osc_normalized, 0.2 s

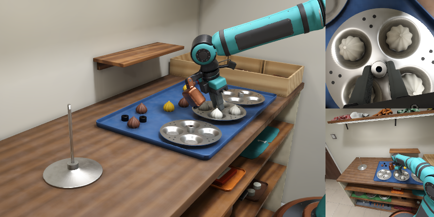R 499 193 44, -12 -34 -93, -94 33 0, 24. Camera -189 1239 492, 63 -69 -35, -73 -69 3

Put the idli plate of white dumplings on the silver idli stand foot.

[-0.003, 0.002, 0.146, 0.000, 0.000, 0.000, 0.68]
